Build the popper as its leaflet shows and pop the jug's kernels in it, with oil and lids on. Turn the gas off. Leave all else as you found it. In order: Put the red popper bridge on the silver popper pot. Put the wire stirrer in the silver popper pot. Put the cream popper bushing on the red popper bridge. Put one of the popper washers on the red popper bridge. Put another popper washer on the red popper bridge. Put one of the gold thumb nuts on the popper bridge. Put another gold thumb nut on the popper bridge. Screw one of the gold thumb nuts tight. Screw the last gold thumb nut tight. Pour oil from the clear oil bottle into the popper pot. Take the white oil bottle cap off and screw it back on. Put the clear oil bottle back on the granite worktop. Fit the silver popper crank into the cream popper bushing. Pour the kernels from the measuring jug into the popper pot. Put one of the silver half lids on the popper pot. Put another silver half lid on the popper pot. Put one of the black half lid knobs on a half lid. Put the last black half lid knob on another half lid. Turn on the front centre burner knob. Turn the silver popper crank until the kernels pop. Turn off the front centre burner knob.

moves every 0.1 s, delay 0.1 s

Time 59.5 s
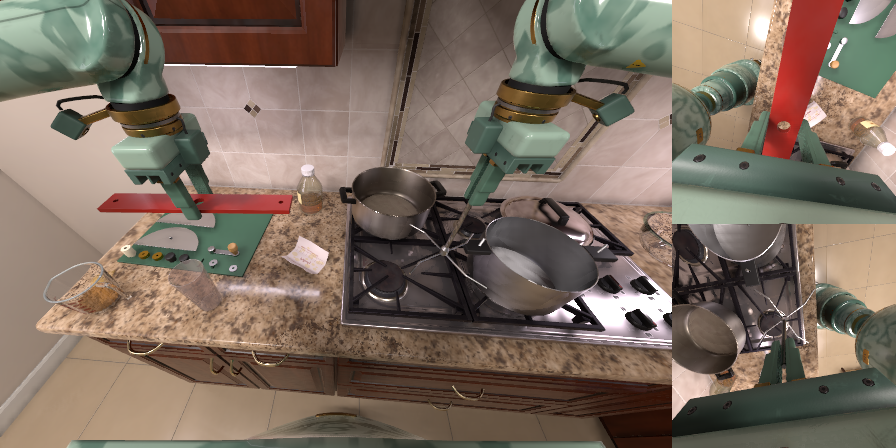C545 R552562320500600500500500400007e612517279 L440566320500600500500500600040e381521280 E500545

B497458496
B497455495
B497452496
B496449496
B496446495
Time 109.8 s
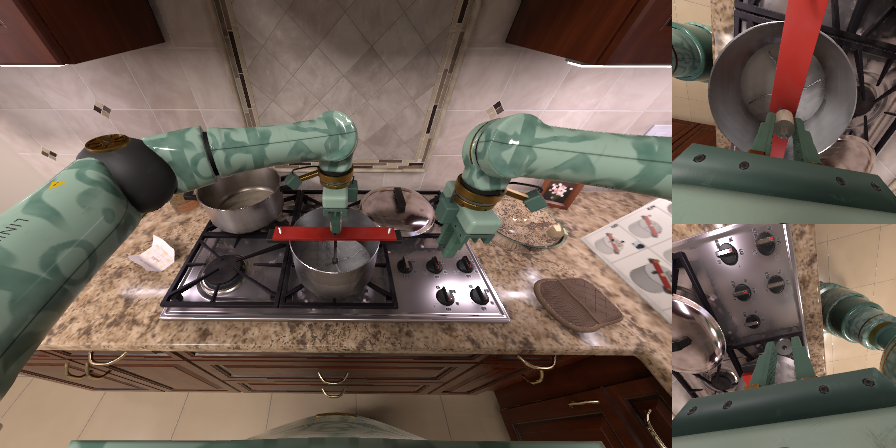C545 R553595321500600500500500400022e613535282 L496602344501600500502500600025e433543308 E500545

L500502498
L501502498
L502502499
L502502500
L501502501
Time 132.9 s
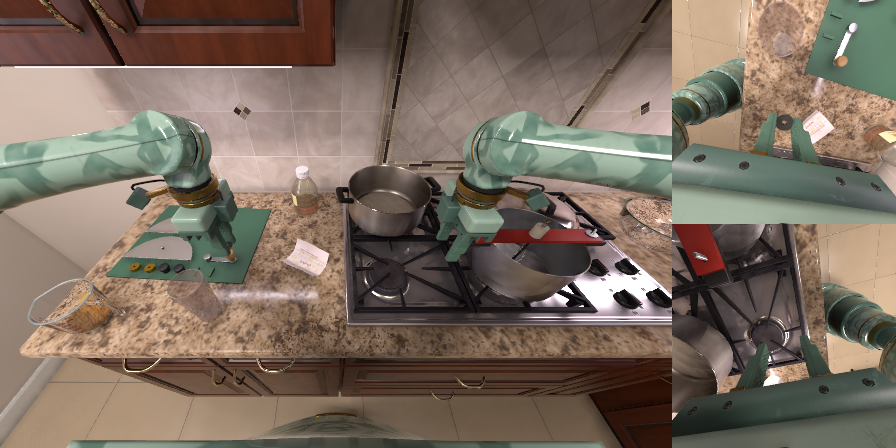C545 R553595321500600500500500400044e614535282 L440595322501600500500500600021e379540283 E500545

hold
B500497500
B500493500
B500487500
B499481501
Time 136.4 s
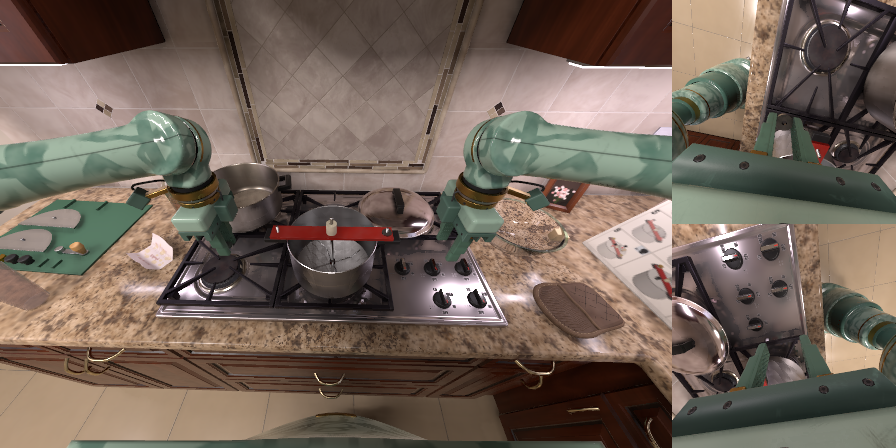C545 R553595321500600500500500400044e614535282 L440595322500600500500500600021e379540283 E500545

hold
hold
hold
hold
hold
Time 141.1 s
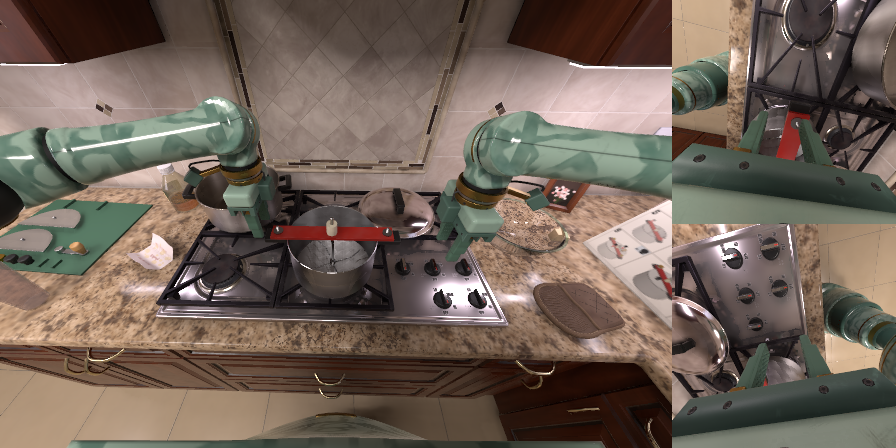C545 R553595321500600500500500400044e614536282 L451595333500600501502499600044e388540291 E500545

L469501463499499501500
L480501475
hold
hold
hold
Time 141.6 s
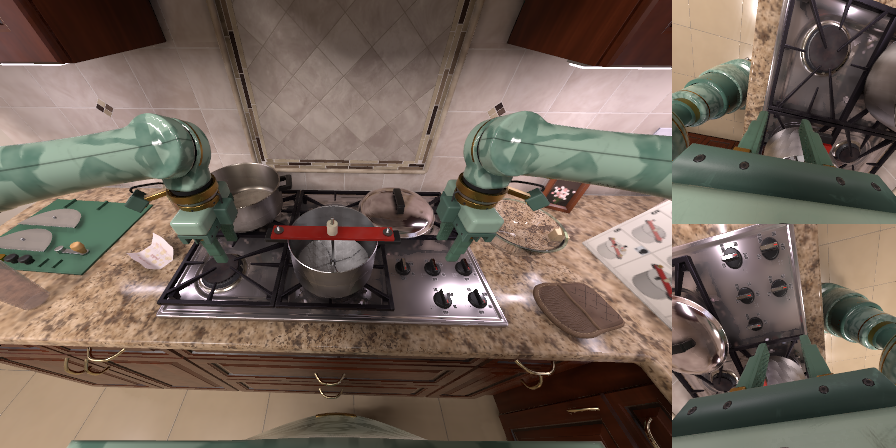C545 R553595321500600500500500400044e614536282 L441595320500600501501499600044e379540283 E500545

hold
hold
B500501500
B500504500
B500507500
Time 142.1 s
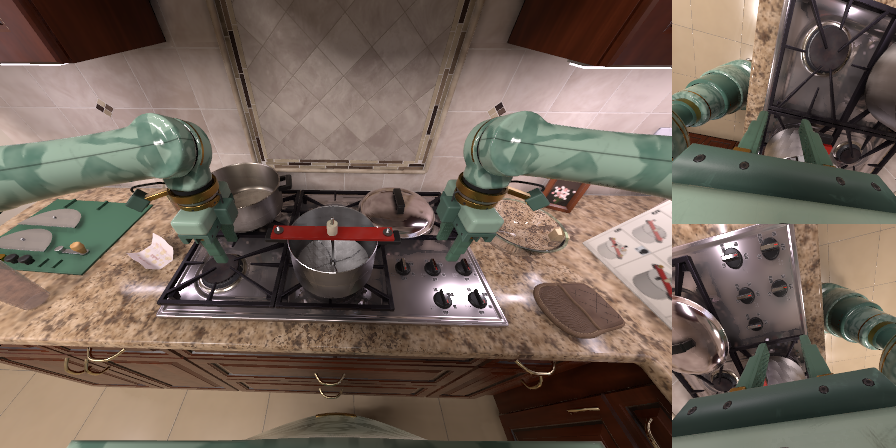C545 R553595321500600500500500400044e613535282 L441595320500600500501500600044e378540283 E500545

B500511500
B501514500
B501516500
B500519499
B500522499
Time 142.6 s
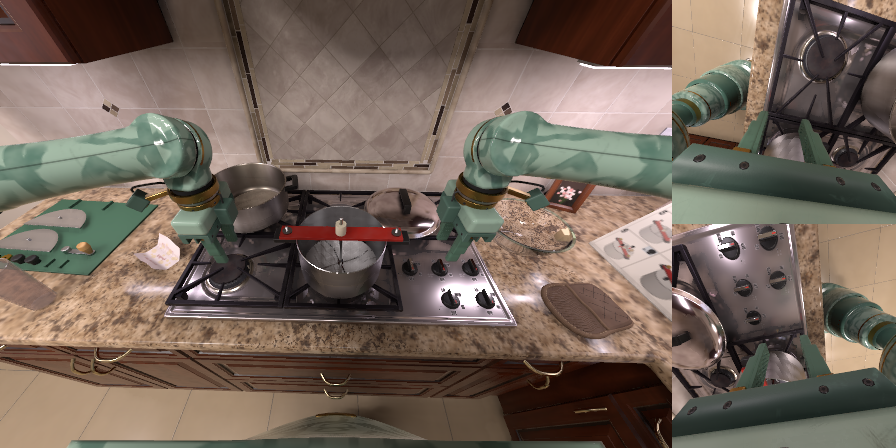C545 R553595321500600500500500400044e613536282 L441595320500600500501500600044e378540283 E500545

B501525500
B501528500
B501531500
B501533499
B501536499
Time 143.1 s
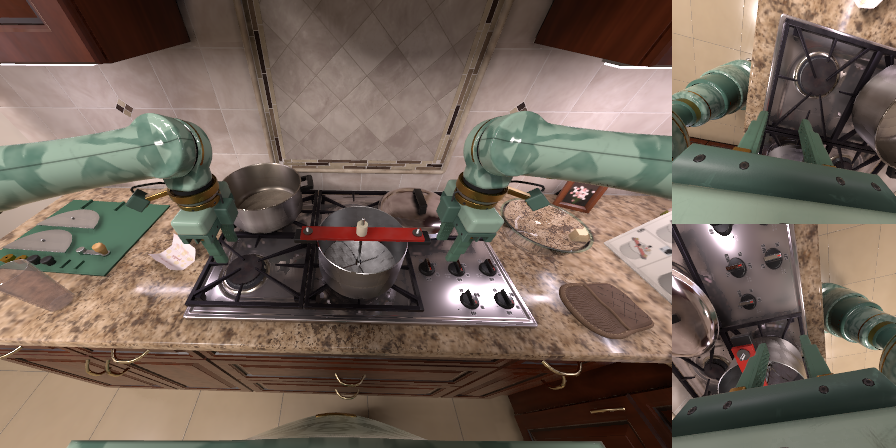C545 R553595321500600500500500400044e612536282 L441595320500600500501500600044e377540283 E500545

B501539500
B501541500
B501544499
B501546499
B501548499
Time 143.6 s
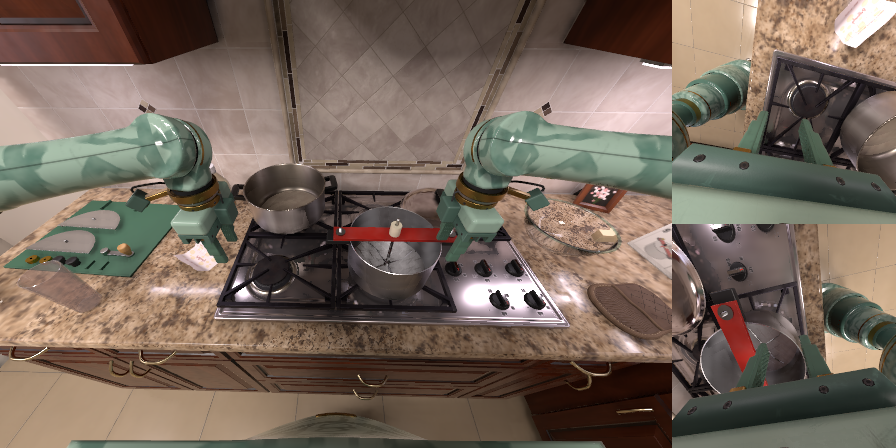C545 R553595321500600500500500400044e611536282 L441595320500600500501500600044e376540283 E500545

B501549500
B501551500
B501553499
B502555499
B502556499
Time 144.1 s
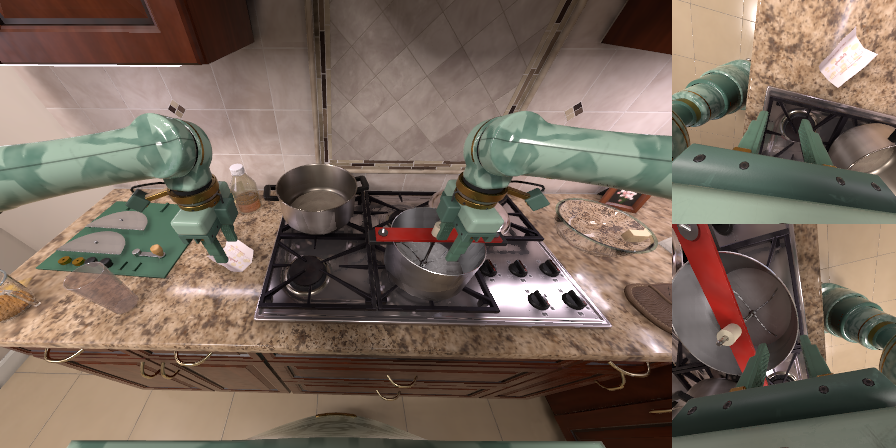C545 R553595321500600500500500400044e611535282 L441595320500600500501500600044e376540283 E500545

B501558499
B501559499
B502560499
B502561499
B501562500
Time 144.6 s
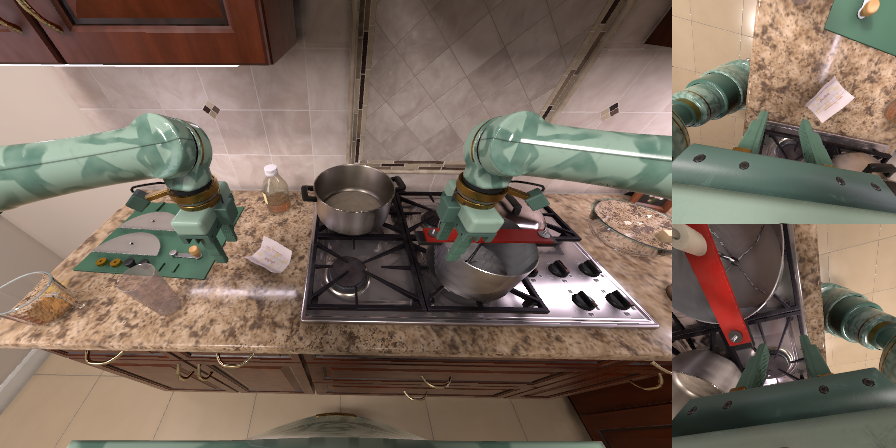C545 R553595321500600500500500400044e610536282 L441595320500600500501500600044e375540284 E500545

B501562500
B502563499
B502564499
L499500500 B502564499
B502564499
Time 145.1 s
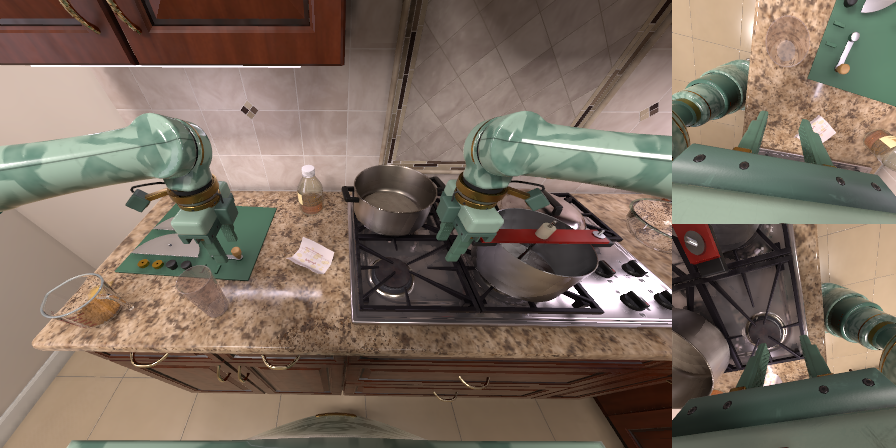C545 R553595321500600500500500400044e610535282 L441595320500600500501500600044e375540283 E500545

B501563499
B501562499
B502563499
B502563499
B501561500
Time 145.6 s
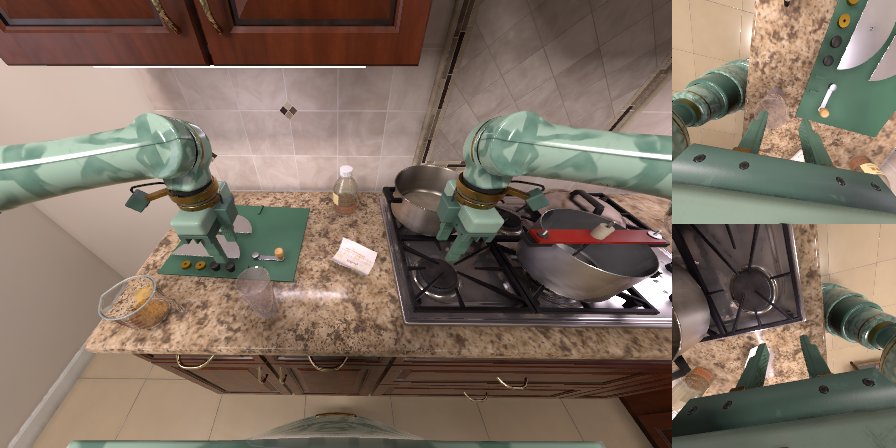C545 R553595321500600500500500400044e610536282 L441595320500600500501500600044e375540283 E500545

B501561500
B502559499
B502559499
B501557499
B501557499
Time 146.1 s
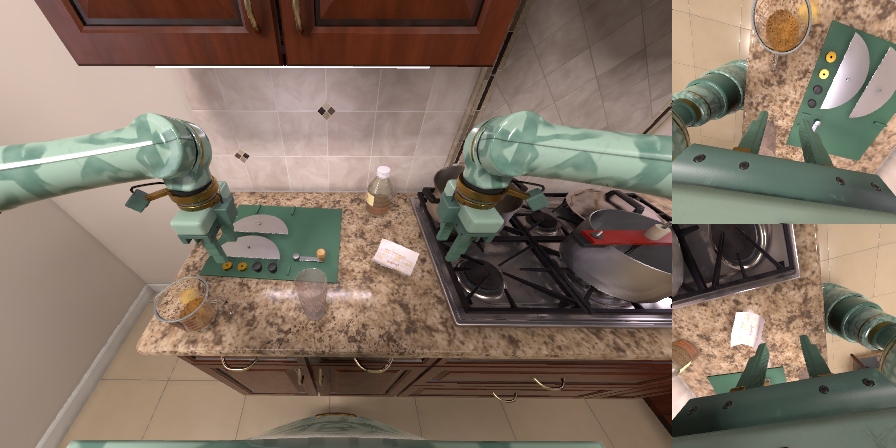C545 R553595321500600500500500400044e611535282 L441595320500600500501500600044e375540283 E500545

B502554499
B502553499
B501551500
B501549500
B501548499
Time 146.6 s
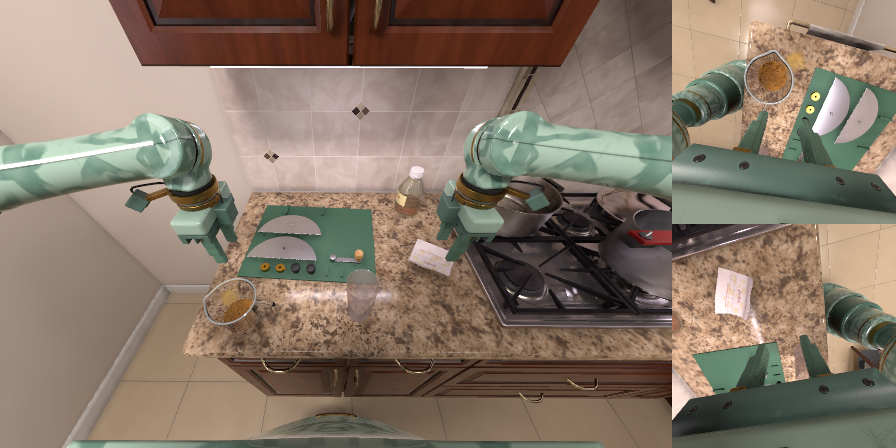C545 R553595321500600500500500400044e611535282 L441595320500600500501500600044e376540283 E500545

B501545499
B501542500
B501540500
B501538499
B501535499
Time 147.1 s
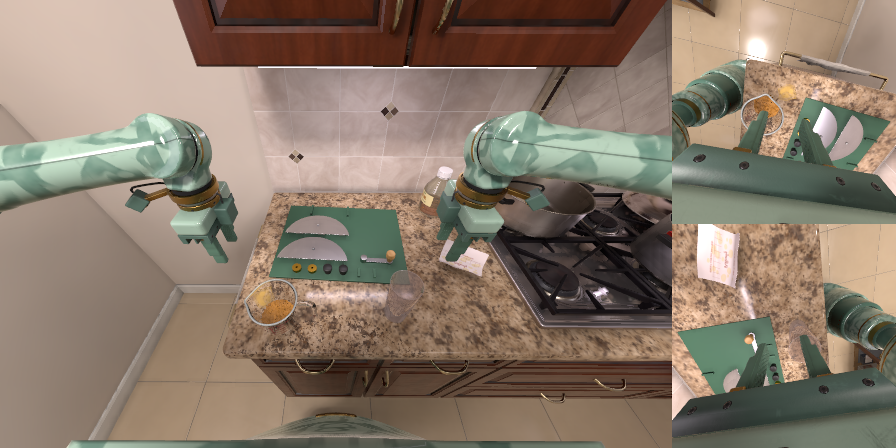C545 R553595321500600500500500400044e612535282 L441595320500600500501500600044e377540283 E500545

B501533500
B501530500
B501527499
B501524500
B500522500
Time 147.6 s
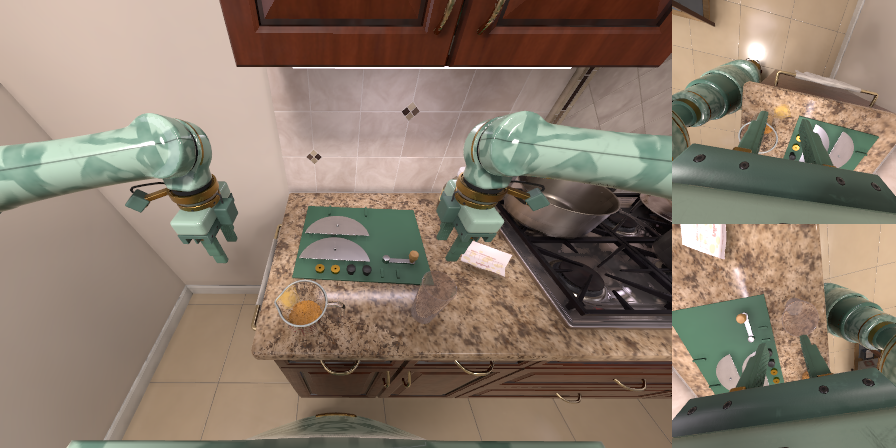C545 R553595321500600500500500400044e613535282 L441595320500600500501500600044e378540283 E500545

B500519500
B500516500
B500513500
B500509499
B501506500
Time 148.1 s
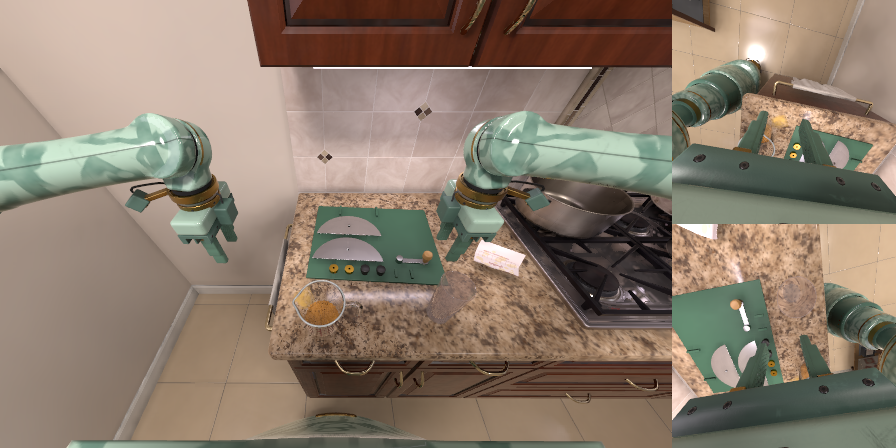C545 R553595321500600500500500400044e614535282 L441595320500600500501500600044e379540283 E500545

B501504500
hold
hold
hold
L518513507500497500503
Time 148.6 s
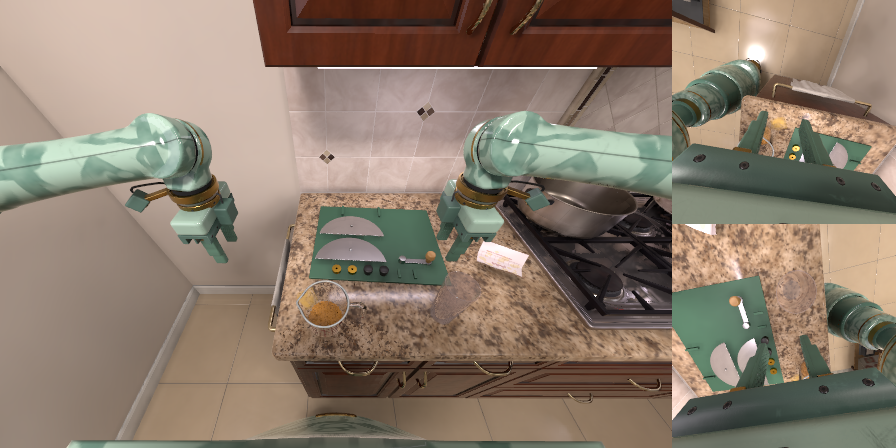C545 R553595321500600500500500400044e614535282 L441595320500600500501500600044e379540283 E500545

L536527515500493500505
L544534520500492500500
L545534520500492500503
L544533518501492500500
L543532517501492499500
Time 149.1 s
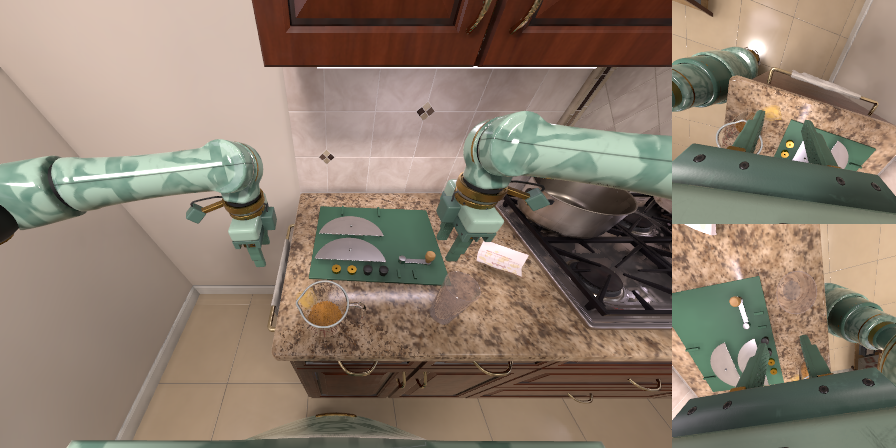C545 R553595321500600500500500400044e614535282 L459610328499600499489501599052e398548298 E500545

L544533518501492499500
L544534519501492499505
L544533519501492499500
L545533519501492500503
L545533519502492500500
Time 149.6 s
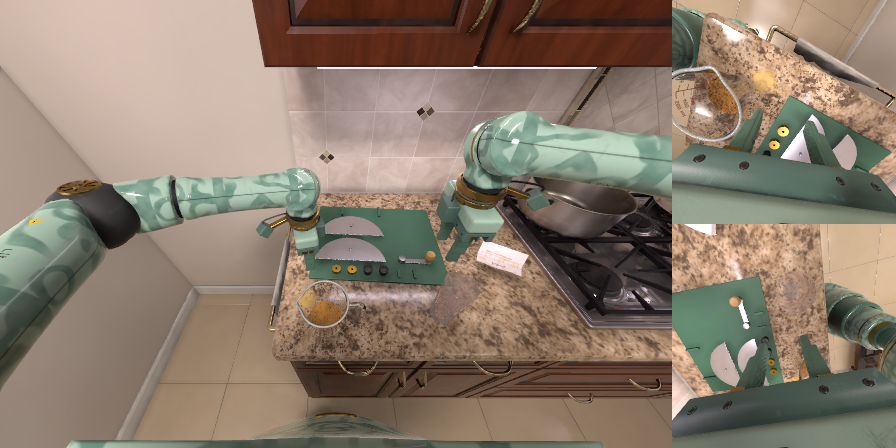C545 R553595321500600500500500400044e614535282 L483628338500600499475501597060e424560305 E500545

L542531517502493499500
L531523513501495499500
L518513508
L507505504
hold
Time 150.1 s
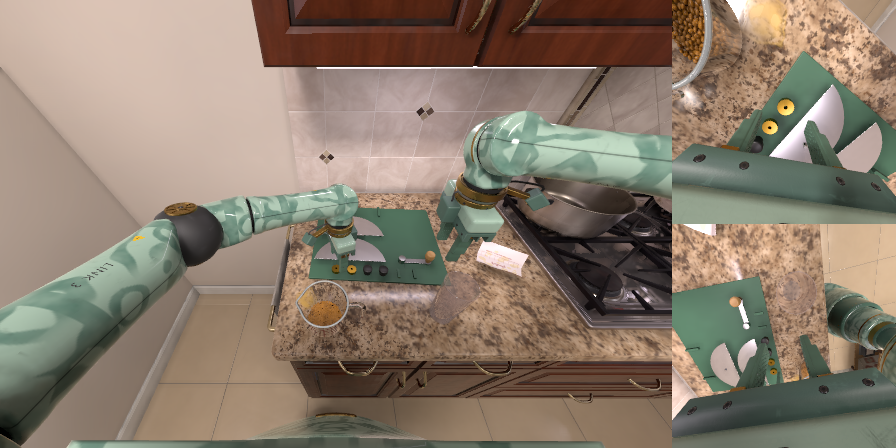C545 R553595321500600500500500400044e614535282 L499640345499600499466501594060e442567304 E500545

hold
hold
L495511498501500500478
L491522497501500499500
L492526497
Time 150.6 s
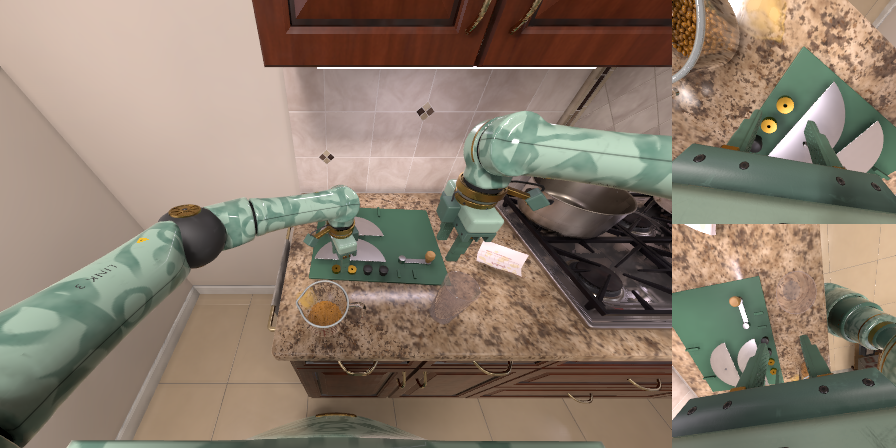C545 R553595321500600500500500400044e614536282 L497643345500600500467500594042e441569304 E500545

L497523499
L500515499
L500508500
hold
hold
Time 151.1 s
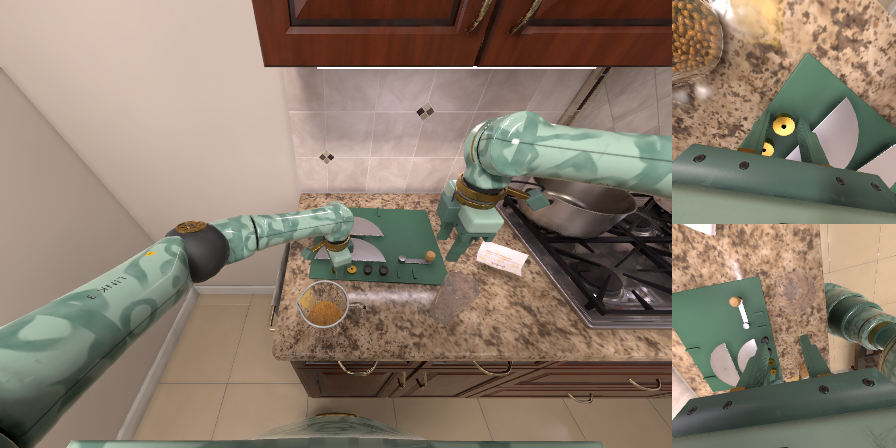C545 R553595321500600500500500400044e614536282 L496652345501600500467500594038e442573302 E500545

L500502500
hold
hold
L500500500
L500498500
L500497500
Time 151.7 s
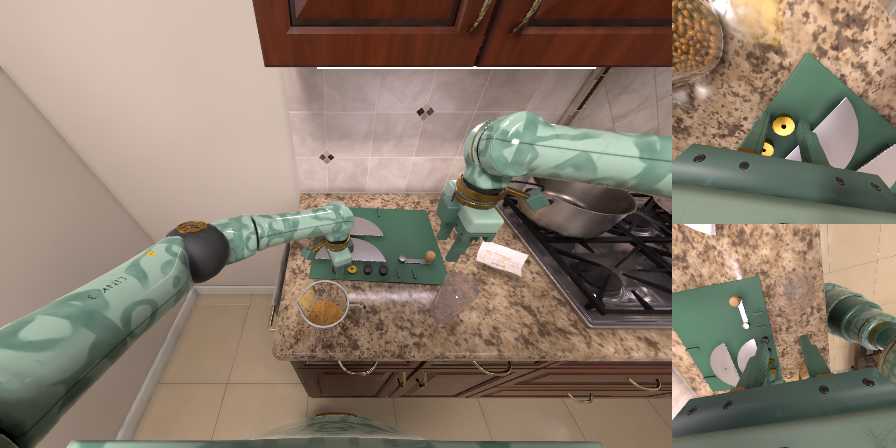C545 R553595321500600500500500400044e614536282 L496651344500600500467500594038e442573302 E500545

R497502500500500500503 L500497500500500500462
R485513506
R471526513 L500498499
R463532517 L499491500
R462533517501500500505 L498480500
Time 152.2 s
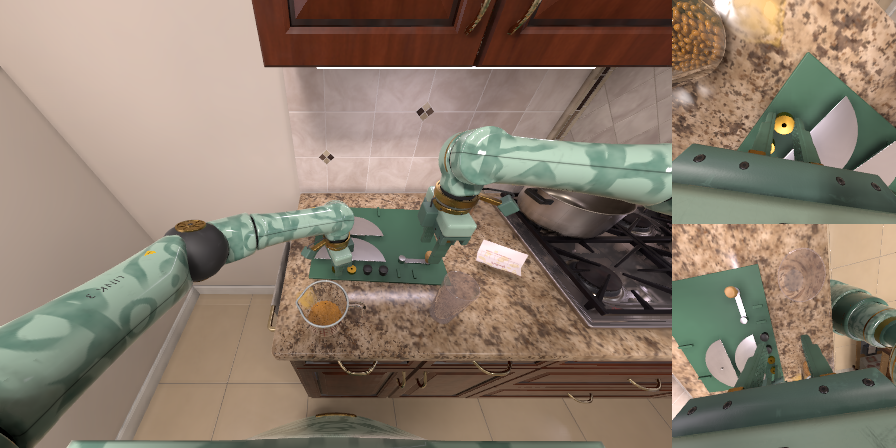C545 R543604326500600499500499400047e605540290 L496649344500600500466500594024e441572302 E500545

R463533516 L499469499
R463533515501500501503 L498462497
R463532516 L488459494500502500500
R462532517 L477459489500504500500e465472506
R462533516 L464463484499506500500e454474501
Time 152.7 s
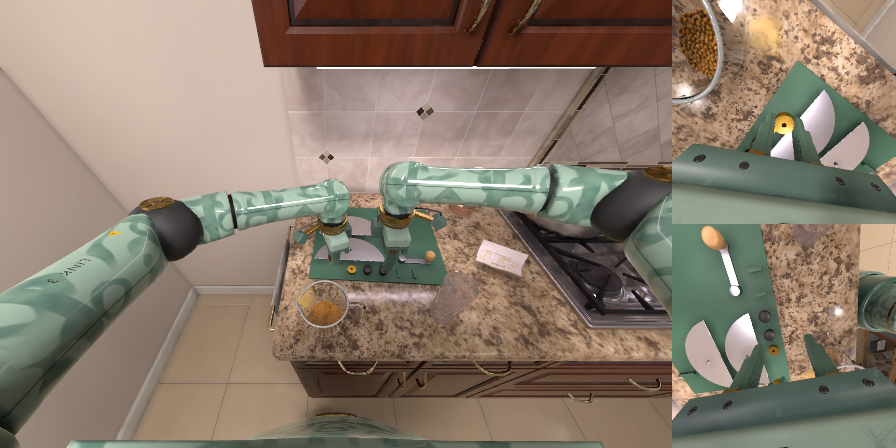C545 R524622335500600499500499400055e585551302 L491630342501600502469499595024e429561306 E500545

R462533516501500500505 L455466480499508501500
R462533516 L452469479499509501500
R464531516 L452469479499509501500
R474523512 L453470479498508501500
R484513507 L453469479498508501500
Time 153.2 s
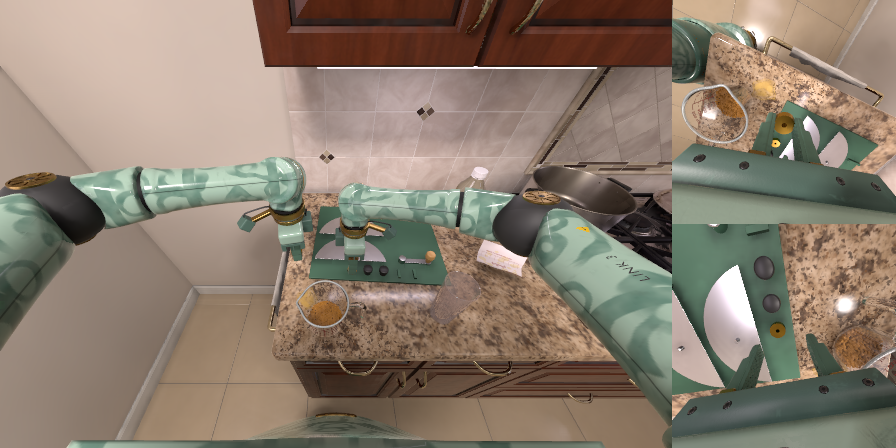C545 R506638343501600499500499400060e564563305 L467613332501600502484499599024e402550300 E500545

R493505502 L453469478499509501500
L453469478499509500500
L452469478499508500500
L456472480499508501500
L472482488
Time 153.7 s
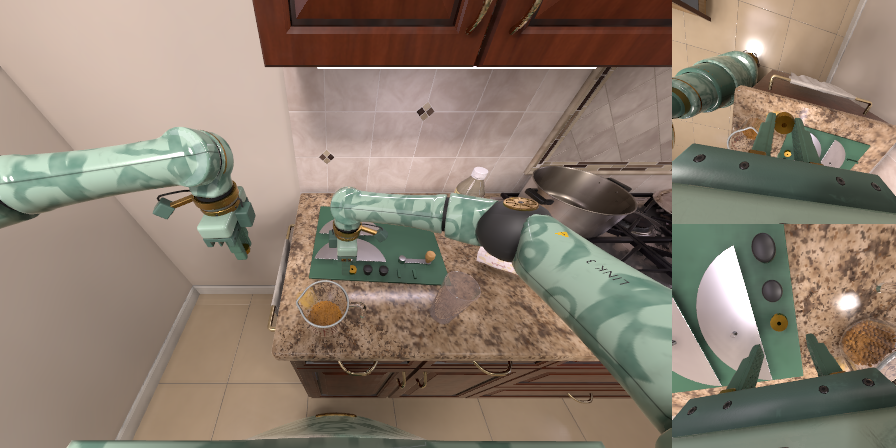C545 R504640343500600500500500400060e561564305 L442597321501600501499499600024e380541284 E500545

L490493496
R501500501
hold
R501501500500500500478
R510508500
